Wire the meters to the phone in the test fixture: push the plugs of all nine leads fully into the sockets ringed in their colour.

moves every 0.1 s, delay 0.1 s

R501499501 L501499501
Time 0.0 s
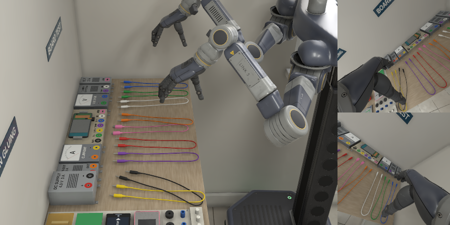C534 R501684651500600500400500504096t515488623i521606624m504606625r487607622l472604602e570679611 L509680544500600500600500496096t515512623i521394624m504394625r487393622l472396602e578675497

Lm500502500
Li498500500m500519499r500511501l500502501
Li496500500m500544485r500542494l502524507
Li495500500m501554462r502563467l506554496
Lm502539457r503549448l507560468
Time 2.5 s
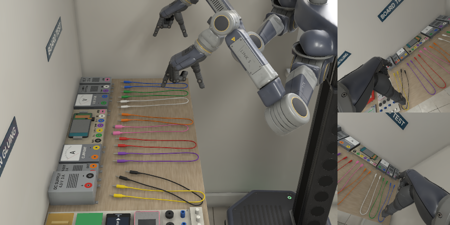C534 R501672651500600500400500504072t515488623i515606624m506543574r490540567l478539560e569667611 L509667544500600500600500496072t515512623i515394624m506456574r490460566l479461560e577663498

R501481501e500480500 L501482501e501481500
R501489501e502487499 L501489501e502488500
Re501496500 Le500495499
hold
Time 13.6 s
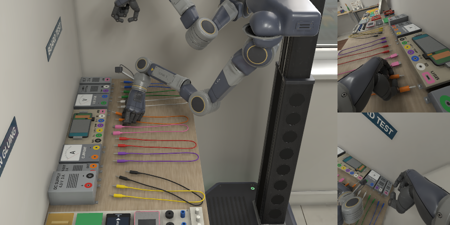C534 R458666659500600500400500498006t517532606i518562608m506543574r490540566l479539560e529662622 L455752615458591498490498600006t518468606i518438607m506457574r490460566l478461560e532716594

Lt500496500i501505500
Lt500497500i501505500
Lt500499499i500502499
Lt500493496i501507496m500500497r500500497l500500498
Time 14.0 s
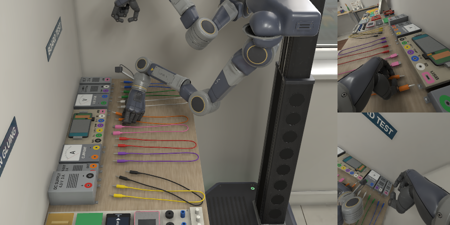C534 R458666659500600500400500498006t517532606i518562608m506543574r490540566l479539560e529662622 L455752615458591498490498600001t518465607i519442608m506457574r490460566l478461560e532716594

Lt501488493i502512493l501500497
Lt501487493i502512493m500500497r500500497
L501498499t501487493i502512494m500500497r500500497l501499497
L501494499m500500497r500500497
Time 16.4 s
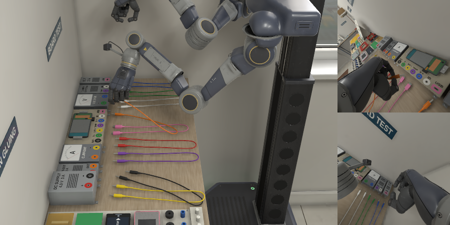C534 R458666659500600500400500498006t517532606i518562608m506543574r490540566l479539560e529662622 L451721599492600501538502592000t517464606i519444608m506455562r490457556l478458551e522709587

L493497476491521488500t501491496i502509495
L494498477489521489500t500493497i502508496
L494498477488521490500t500494497i501506496
L494498477488521491500t500493496i501508496
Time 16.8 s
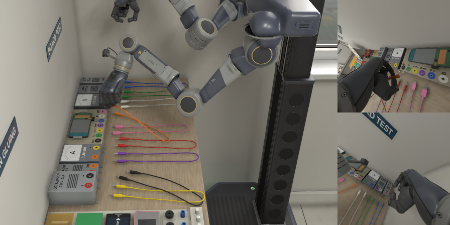C534 R458666659500600500400500498006t517532606i518562608m506543574r490540566l479539560e529662622 L448720588510599486566504575000t517464606i520444608m506455562r490457556l478458551e520708580

L494498476487521492500t500494497i500506497
L495498476486521493500t500492496i501508495
L496498477485520494500t500491496i501509495
L496499478485520495500t501490495i502510494
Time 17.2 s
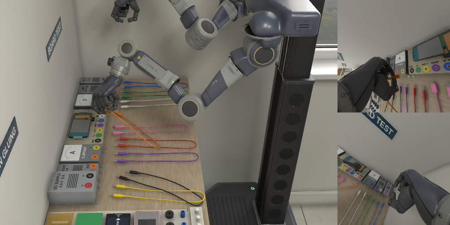C534 R458666659500600500400500498006t517532606i518562608m506543574r490540566l479539560e529662622 L445719577514592464587506550000t517464606i519444608m506455562r490457556l478458551e521708573

L496499477485521496500t501491496i502509495
L497499477485521498500t501490495i502510494
L497498476484521499500t501488494i502512493e519510477
L497499476484521500500t501487493i503513492
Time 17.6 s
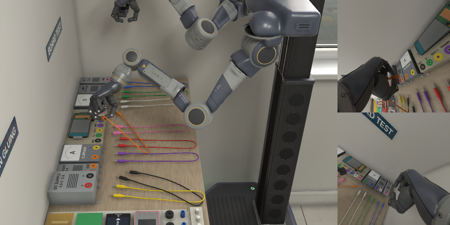C534 R458666659500600500400500498006t517532606i518562608m506543574r490540566l479539560e529662622 L442718565504580441598509519000t517464606i519444608m506455562r490457556l478458551e527712565

L497500476485521502500t501491496i501509495
L497503478485521503500t501493496i499507496
L497506480485521504500t501491495i501509494
L495512485485521506500t501493496i500507495
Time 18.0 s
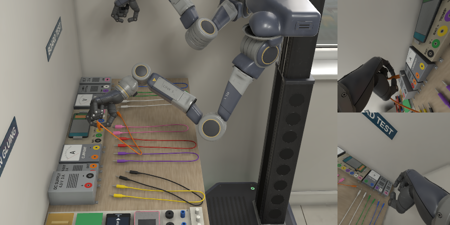C534 R458666659500600500400500498006t517532606i518562608m506543574r490540566l479539560e529662622 L439718554481564426598511485000t516464606i520444608m506455562r490457556l478458551e538718556

L493519489485521507500t501491495i501509494
L493521493487518506500t501490495i502510494
L494517496491515506500t501491496i502509495
L496511499494510505500t501493496i502508495
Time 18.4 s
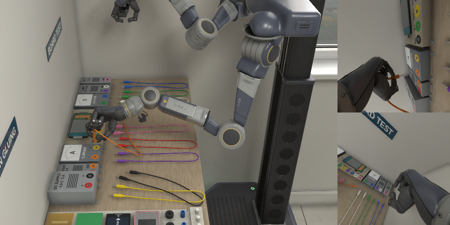C534 R458666659500600500400500498006t517532606i518562608m506543574r490540566l479539560e529662622 L435725548454545423588513454000t516464606i519444608m506455562r490457556l478458551e554724555

L499506500497505503500t500494497i501507496
L500502501499503501500i501506496
hold
hold
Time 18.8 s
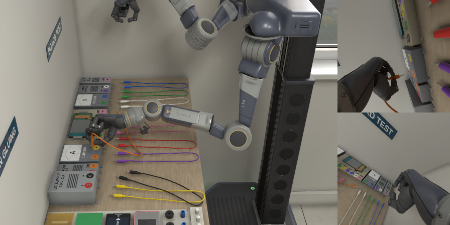C534 R458666659500600500400500498006t517532606i518562608m506543574r490540566l479539560e529662622 L434729548444538426582514445000t516465606i519444608m506455562r490457556l478458551e558725555

hold
L501499501
L502503500
L502508499499499501500
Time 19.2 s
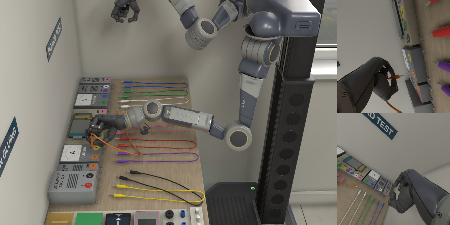C534 R458666659500600500400500498006t517532606i518562608m506543574r490540566l479539560e529662622 L434729548444538427582514445000t516465606i519444608m506455562r490457556l478458551e558725555

L502510499
L502510500499500501500
L502507500
L502505500
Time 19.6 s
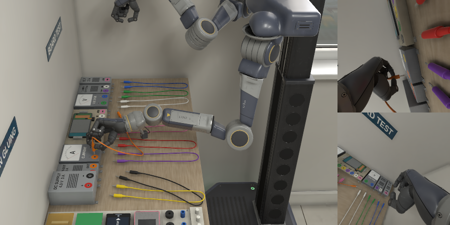C534 R458666659500600500400500498006t517532606i518562608m506543574r490540566l479539560e529662622 L434733547444537426582514445000t516465606i519444608m506455562r490457556l478458551e560726558

L502504500
L501504501
L502502502
L503500503
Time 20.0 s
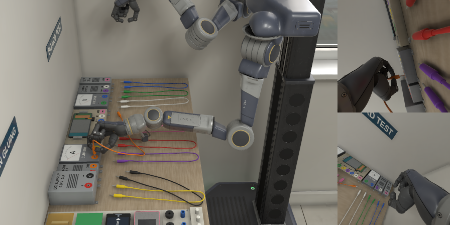C534 R458666659500600500400500498006t517532606i518562608m506543574r490540566l479539560e529662622 L434735547444537426582514445000t516465606i519444608m506455562r490457556l478458551e560726559

L501500500
L499501498
L500501500
L502501502
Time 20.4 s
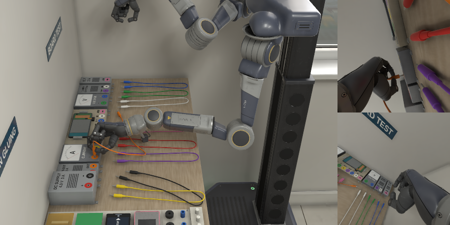C534 R458666659500600500400500498006t517532606i518562608m506543574r490540566l479539560e529662622 L434736547444537426582514445000t516465606i519444608m506455562r490457556l478458551e561727559

hold
L502501500i501507496
Lt501492496i501509495
L501501500t501491495i501510494
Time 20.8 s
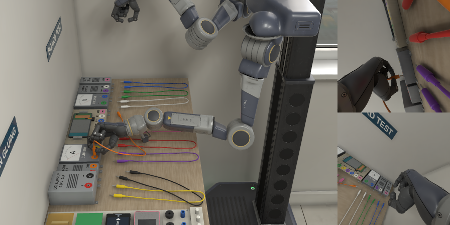C534 R458666659500600500400500498006t517532606i518562608m506543574r490540566l479539560e529662622 L434736547444537426582514445000t516465606i519444608m506455562r490457556l478458551e561727559

Lt502489495i502511493
Lt502488494i503512492
Lt502487493i503514491
L501500500500500499500t503480488i504519486m500501501
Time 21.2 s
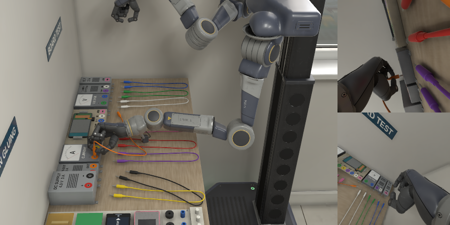C534 R458666659500600500400500498006t517532606i518562608m506543574r490540566l479539560e529662622 L434736547444537426582514445000t516464606i519444608m506455562r490457556l478458551e561727559

L501501500501500497500t504478486i505521484
L500503501501500497500t504478486i505522483
L501506501501500498500t504478486
L501509501m500499499
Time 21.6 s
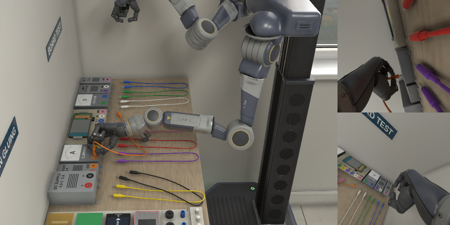C534 R458666659500600500400500498006t517532606i518562608m506543574r490540566l479539560e529662622 L434737547445539426583512445000t516464606i519444608m506455563r490457556l478458551e560726558

L501510501
L502510501
L502512500
L502514500
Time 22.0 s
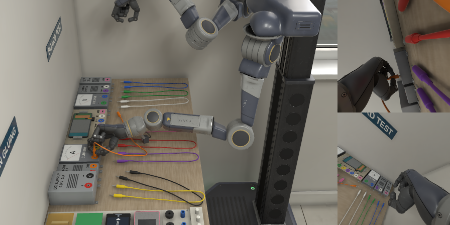C534 R458666659500600500400500498006t517532606i518562608m506543574r490540566l479539560e529662622 L435739547445539426583512445000t515463605i518444608m506455562r490457556l478458551e560726559

L502516500
L502517499
L502516499
L503517500
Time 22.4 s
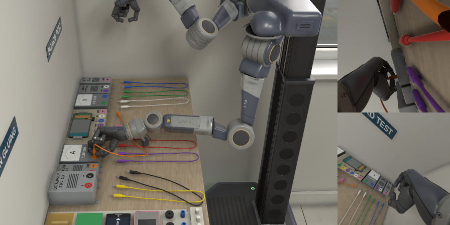C534 R458666659500600500400500498006t517532606i518562608m506543574r490540566l479539560e529662623 L434741547444539426582513445000t512462605i518443608m506455562r490457556l478458551e561727560

hold
L502511500
L501503501e499499495
L500499501
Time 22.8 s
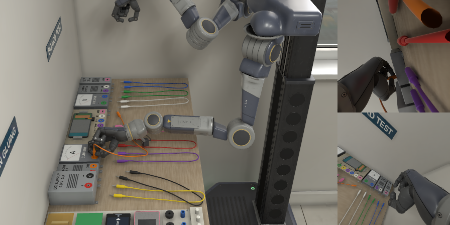C534 R458666659500600500400500498006t517532606i518562608m506543574r490540566l479539560e529662623 L435741547445539426582513445000t511462604i518443609m506455562r490457556l478458551e561727560

hold
hold
hold
hold
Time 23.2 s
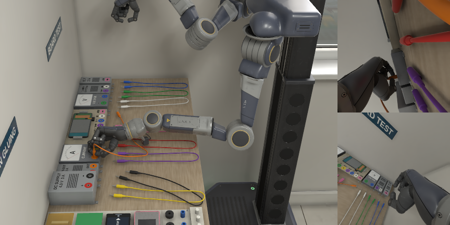C534 R458666659500600500400500498006t517532606i518562608m506543574r490540566l479539560e529662623 L434741547446540426583512445000t512462605i519444609m506455562r490457556l478458551e560726558

Lt505485492i503515490
L501500501t501496498i500504498
Lt500501500i500499500
Lt500503500i500498500
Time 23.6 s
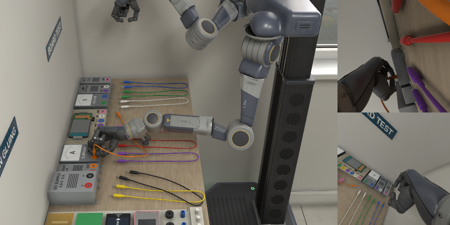C534 R458666659500600500400500498006t517532606i518562608m506543574r490540566l479539560e529662623 L435741547446540426583512445000t511463605i518443609m506455562r490457556l478458551e560726558

Lt500504500i500497499
Lt501505501i500494500m500500501r500501501l500500501
Lt503507501i499493499m500501505r500502504l501502503
Lt504504501m500501506l500501503
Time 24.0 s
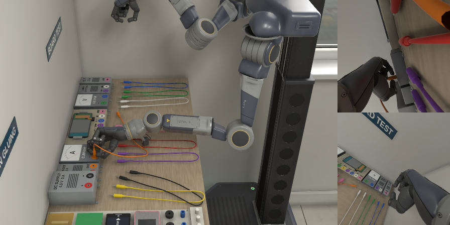C534 R458666659500600500400500498006t517532606i518562608m506543574r490540566l479539560e529662622 L434741547446540426583512445009t513470606i518436608m506455564r490458557l478459552e560726558

Lt504501501i499498500m500500506r500501506l500502505
Lm500500506r500501505l500501503
L502497503t502500500i500501500m500501505r500501504l500500503
L506494508m500501504r500500502l501500502
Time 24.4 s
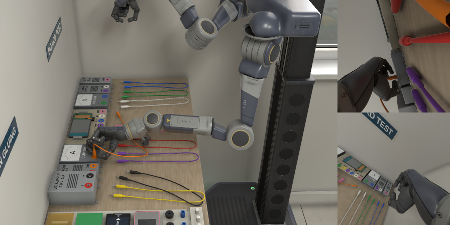C534 R458666659500600500400500498006t517532606i518562608m506543574r490540566l479539560e529662622 L434741547446540426583512445011t516471606i517434608m506456571r490460563l478460557e560726558

L509489512r500500502
L509482512
L507479509l500500501
L505483505
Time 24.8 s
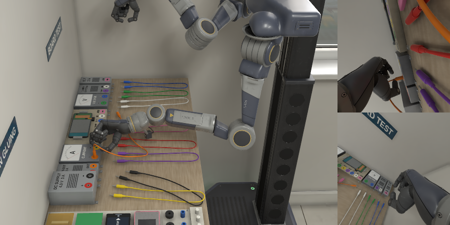C534 R458666659500600500400500498006t517532606i518562608m506543574r490540566l479539560e529662622 L437735551445540426583512445010t517471606i517435608m506457574r490460565l479461558e562727560

L503490503
hold
L501498501
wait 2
L505489506503498498500t500499500
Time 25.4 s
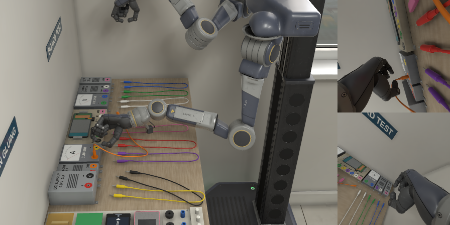C534 R458666659500600500400500498006t517532606i518562608m506543574r490540566l479539560e529662622 L438732552446540426583512445010t517471606i517435608m506457574r490460566l478460559e562727559

L509480512508495495500t501495498i501505498m500500499r500500499
L512475519513492492500t500497500i500503500m499500500r500500501
L513475524518490490500t501495498i501505498m500500499r500500499
L510482526520489489500t500501501i500500501m500500501r500500501
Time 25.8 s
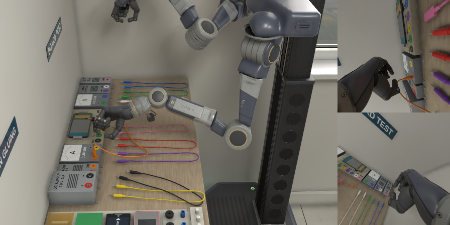C534 R458666659500600500400500498006t517532606i518562608m506543574r490540566l479539560e529662622 L442725557454552428587512452006t518468605i518438607m506457574r490460565l478460559e557725557

L506491525521489489500t500498499i501504498m500500499r500500499l501500499
L505495525521489490500t499502501i499498501m500500501r500500501l500501500
L505496525522488491500
L505497524522488492500t500502501l500500501
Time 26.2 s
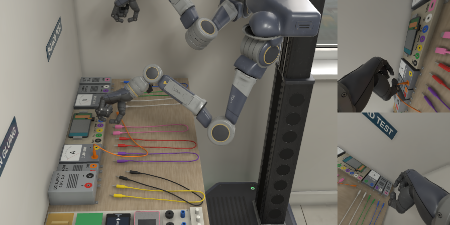C534 R458666659500600500400500498006t517532606i518562608m506543574r490540566l479539560e529662622 L445721568475578443595509470003t518467605i518440606m506457573r490460565l479461559e543720557

L505498523522489494500e481491505
L505498523523489495500
L505498522523488496500
L505499522523488497500
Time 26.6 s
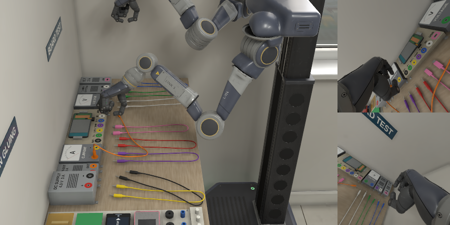C534 R458666659500600500400500498006t517532606i518562608m506543574r490540566l479539560e529662622 L448721579491595470599506490006t518468606i518437608m506457574r490460566l479461560e534717560

L506499523523489499500
L506500523523489500500
L506500523523489501500
L507504523523489502500
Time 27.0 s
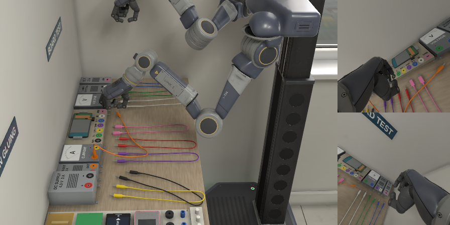C534 R458666659500600500400500498006t517532606i518562608m506543574r490540566l479539560e529662622 L450721592496600508599503512006t518468606i518437608m506457574r490460566l479461560e536719565

L508509523523489503500
L508519525523489504500
L508526526521489504500
L507528523516491504500
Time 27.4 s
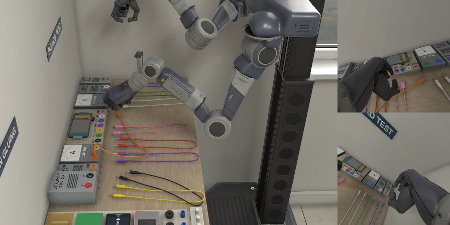C534 R458666659500600500400500498006t517532606i518562608m506543574r490540566l479539560e529662622 L453726602490592537596500527006t518468606i518437608m506457574r490460566l479461560e545724569

L505525517512494504500
L504518511508496503500
L503510507504498502500
L502504503
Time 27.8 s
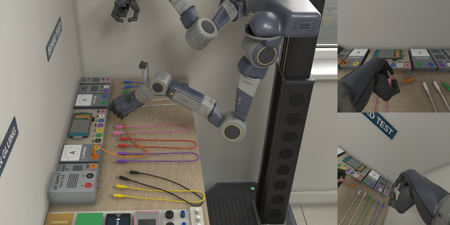C534 R458666659500600500400500498006t517532606i518562608m506543574r490540566l479539560e529662622 L455736610481583553593499536006t518468606i518437608m506457574r490460566l479461560e558729573

L501501501500500500500
hold
hold
L497505510497500499500
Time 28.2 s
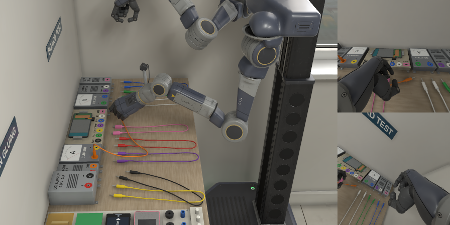C534 R458666659500600500400500498006t517532606i518562608m506543574r490540566l479539560e529662622 L455737611480582553593499537006t518468606i518437608m506457574r490460566l479461560e559729574

L493512520494500497500
L489519529491501496500
L487524532489501496500
L491523523492501497500
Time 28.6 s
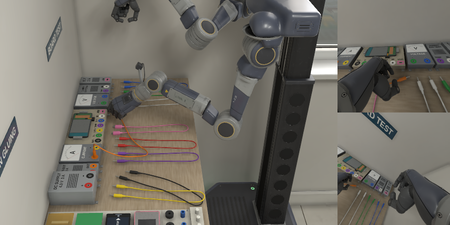C534 R458666659500600500400500498006t517532606i518562608m506543574r490540566l479539560e529662622 L450745621485589543593498536006t518468606i518437608m506457574r490460566l479461560e549727575

L497519511
L500514503499500500500
L502509501
L501504501
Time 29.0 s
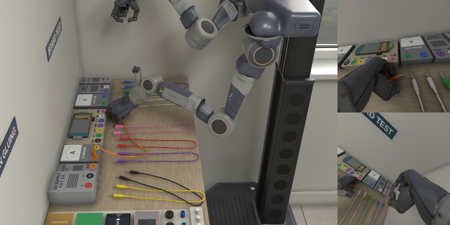C534 R458666659500600500400500498006t517532606i518562608m506543574r490540566l479539560e529662622 L449752624486591540593498536006t518468606i518437608m506457574r490460566l479461560e548726576

hold
hold
Lt500496500i501504500
L501501500t500495500i501505500
hold
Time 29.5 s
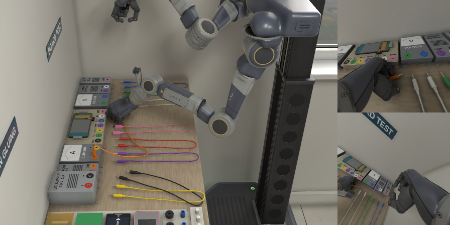C534 R458666659500600500400500498006t517532606i518562608m506543574r490540566l479539560e529662623 L449752624486590540593499536003t518466606i518440608m506457574r490460566l479461560e549726576

Lt500501500
Lt500498498i500504498m500500499r500500499l500500499
L501501501t501493495i502509495m500500497r500500497l500500497
L501500501t501488493i502511493l501500497
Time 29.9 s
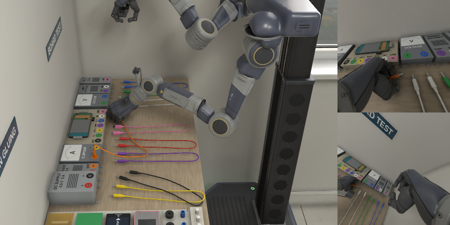C534 R458666659500600500400500498006t517532606i518562608m506543574r490540566l479539560e529662623 L449752624486590540593499536001t518465606i519442607m506457574r490460566l479461560e549726576

L501495501i502510494m500500497r500500497
L501491501t501490496i501510496m500500497r500500497l501499498
L501488500t501494498i501506498m500500497r500500497l501500498
L501489500t501496498i500505498m500500497r500500497l500500498
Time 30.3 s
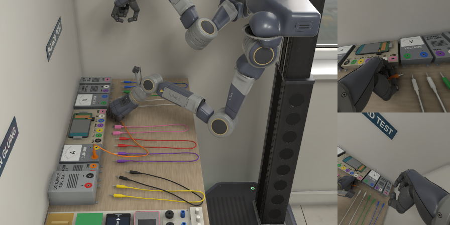C534 R458666659500600500400500498006t517532606i518562608m506543574r490540566l479539560e529662622 L449750624486591540593498536000t518464605i519444607m506457569r490460562l479460556e548726576

L501491500m500500497r500500497l500500498
L501493501m500500497l500500498
Lt500494498i501506498m500500497r500499498l500499498
L500498500
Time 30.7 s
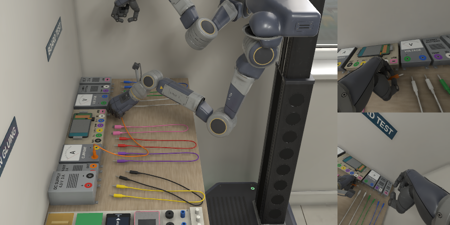C534 R458666659500600500400500498006t517532606i518562608m506543574r490540566l479539560e529662622 L449747624486591540593498536000t518464605i519444607m506457566r491460559l479460553e547726576

Li501506497m500499498r499499498l500499499
hold
hold
Lm500499499r500498499l500499499
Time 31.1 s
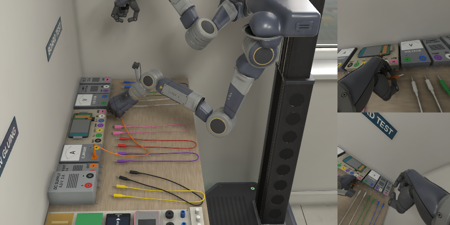C534 R458666659500600500400500498006t517532606i518562608m506543574r490540566l479539560e529662622 L449747624486591540593498536000t517464606i519444608m506456563r490459557l478459552e547726576

L501493500498501499500e493496497
L501482499494502498500e484492497
L500469497489504497500
L499459497484507496500
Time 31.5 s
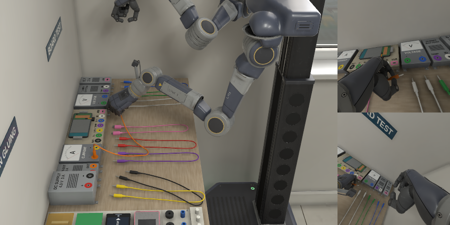C534 R458666659500600500400500498006t517532606i518562608m506543574r490540566l479539560e529662622 L449742623489593535594498534000t517464606i519444608m506455562r490457556l478458551e541723576

L499453495481508496500t501492496i501507496
L499452492480509496500t501493497i501506496
L498459481480509496500t502492496i502507495
L496473466480509497500t501493497i501506496
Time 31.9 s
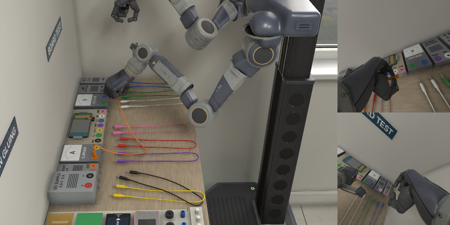C534 R458666659500600500400500498006t517532606i518562608m506543574r490540566l479539560e529662622 L449725620496599512597501524000t517464606i519444608m506455562r490457556l478458551e528715577

L495486455480508498500t501494497i501506497
L495494450481507499500e497494477
L496497450482507499500
L496497449482507500500
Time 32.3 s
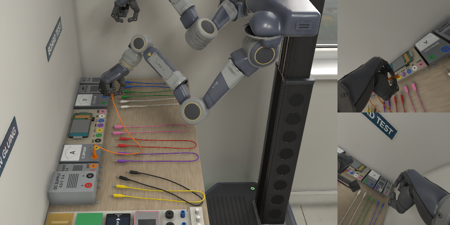C534 R458666659500600500400500498006t517532606i518562608m506543574r490540566l479539560e529662622 L446717601499598483599503511000t518464606i519444608m506455562r490457556l478458551e523710570

L496497450482508501500
L496498450482508501500
L496498450482507502500
L496498450482507503500e516504476
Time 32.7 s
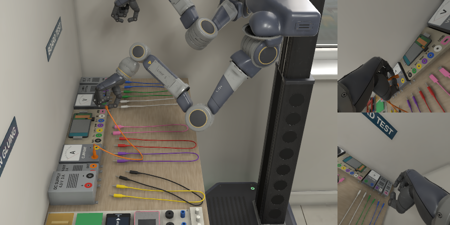C534 R458666659500600500400500498006t517532606i518562608m506543574r490540566l479539560e529662622 L444716578495590457600505498000t518464606i519444608m506455562r490457556l478458551e527711560

L497498449482507503500
L497499449482507504500
L496501451482508504500
L496503452482508505500
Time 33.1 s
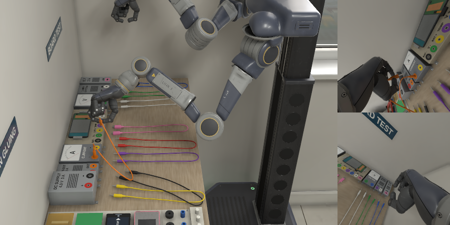C534 R458666659500600500400500498006t517532606i518562608m506543574r490540566l479539560e529662622 L441715551484573434598508484000t518464606i519444608m506455562r490457556l478458551e538714549

L494513460482508506500i501506496
L492527474482508506500t501492496i502508495
L492533487485507506500t501490496i502509495
L493529495489505505500t501489495i502510494e515508505
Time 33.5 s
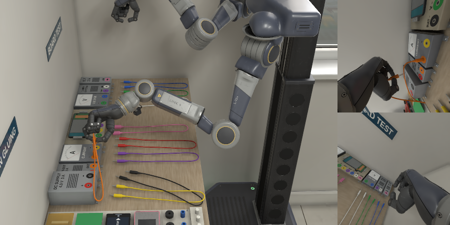C534 R458666659500600500400500498006t517532606i518562608m506543574r490540566l479539560e529662622 L437721536472554421596509472000t518464606i519444608m506455562r490457556l478458551e547718548

L496520499492504503500t501490495i501509494
L498510500496502502500t501494497i501506496
L500503501i501506497
L501500501
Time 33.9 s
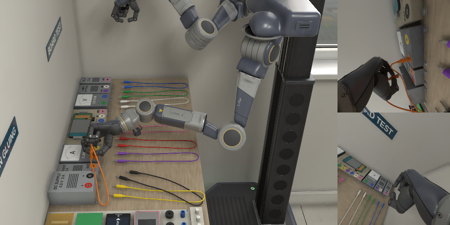C534 R458666659500600500400500498006t517532606i518562608m506543574r490540566l479539560e529662622 L435730534464542417593510465000t518464606i519444608m506455562r490457556l478458551e552721549

hold
hold
L501506502496500499500
L501513503493500498500
